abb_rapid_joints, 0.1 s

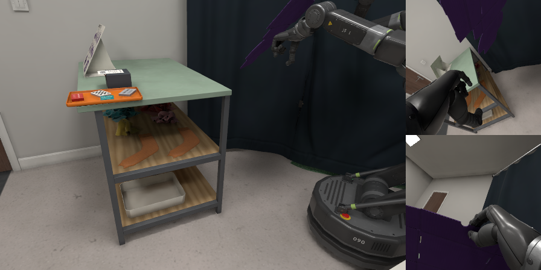R joints 67 29 -46 136 -1 -78 66, 477 -52 1277, 85 35 -39, 44 -5 90, 0, tips 15 41 123, 24 53 126, 6 53 126, -10 43 56, -22 42 51. L joints 18 67 -3 107 83 -58 -13, 478 366 999, 23 -13 -96, -84 48 -26, 40, tips 15 -9 116, 15 -84 117, 6 -43 74, -10 -40 66, -21 -39 60. Torso joints 305. Base. Camera 198 1359 1148, 49 -75 -44, -83 -55 2
T_ROB_R: MoveAbsJ [66.6,29.1,-45.5,135.5,-1.3,-78.2,65.6], vmax, fine, tool0;
T_ROB_R: g_MoveTo 0.0;
T_ROB_R: Set_thumb [14.8,41.3,123.2];
T_ROB_R: Set_index [23.9,53.5,125.5];
T_ROB_R: Set_middle [6.2,52.6,125.7];
T_ROB_R: Set_ring [-10.0,42.5,55.8];
T_ROB_R: Set_little [-21.8,41.9,51.0];
T_ROB_L: MoveAbsJ [18.0,67.2,-3.3,107.2,83.3,-57.9,-13.4], vmax, fine, tool0;
T_ROB_L: g_MoveTo 39.5;
T_ROB_L: Set_thumb [15.1,-9.4,115.5];
T_ROB_L: Set_index [15.3,-84.4,116.6];
T_ROB_L: Set_middle [6.0,-43.4,74.4];
T_ROB_L: Set_ring [-9.8,-40.5,65.8];
T_ROB_L: Set_little [-21.5,-39.2,59.6];
Set_torso [305.4];
Set_base [0.0,0.0,0.0];

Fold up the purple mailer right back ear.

T_ROB_R: MoveAbsJ [66.6,29.3,-45.4,135.5,-1.5,-77.7,65.6], vmax, fine, tool0;
T_ROB_R: Set_thumb [17.6,71.3,107.3];
T_ROB_R: Set_index [20.3,39.0,119.1];
T_ROB_R: Set_middle [4.5,33.7,113.8];
T_ROB_R: Set_ring [-10.5,42.1,56.2];
T_ROB_R: Set_little [-21.1,41.0,51.8];
T_ROB_L: g_MoveTo 39.6;
T_ROB_L: Set_thumb [14.7,-9.7,115.1];
T_ROB_L: Set_index [15.3,-83.8,116.6];
T_ROB_L: Set_middle [5.9,-43.5,73.9];
T_ROB_L: Set_ring [-9.9,-40.6,65.4];
T_ROB_L: Set_little [-21.1,-39.2,59.2];
